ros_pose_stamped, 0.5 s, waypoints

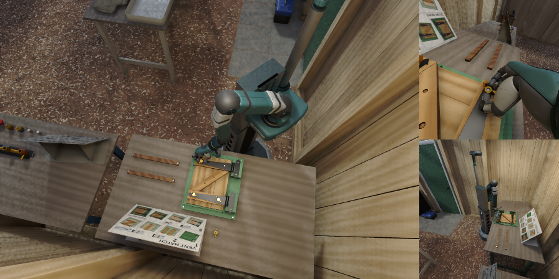R -40 -421 900, 32 -34 -88, -78 -63 -4, 12, tips 18 28 107, 17 66 108, 6 44 71. Base. Camera 313 -610 2198, -31 23 -92, 61 80 -1
pose: {position: {x: -0.0397, y: -0.4206, z: 0.9000}, orientation: {x: 0.872, y: -0.424, z: 0.228, w: 0.086}}
gripper: {position: 0.0119}
thumb: {thumb_x: 0.0176, thumb_y: 0.0277, thumb_z: 0.1069}
index: {index_x: 0.0173, index_y: 0.0656, index_z: 0.1083}
middle: {middle_x: 0.0065, middle_y: 0.0435, middle_z: 0.0714}
base: {forward: 0.0000, left: 0.0000, turn_left: 0.000}

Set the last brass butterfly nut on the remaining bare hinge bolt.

pose: {position: {x: 0.0100, y: -0.4400, z: 0.9503}, orientation: {x: 0.922, y: -0.327, z: 0.196, w: 0.069}}
gripper: {position: 0.0101}
thumb: {thumb_x: 0.0177, thumb_y: 0.0287, thumb_z: 0.1059}
index: {index_x: 0.0173, index_y: 0.0646, index_z: 0.1073}
middle: {middle_x: 0.0065, middle_y: 0.0435, middle_z: 0.0744}
base: {forward: -0.0002, left: 0.0000, turn_left: 0.000}
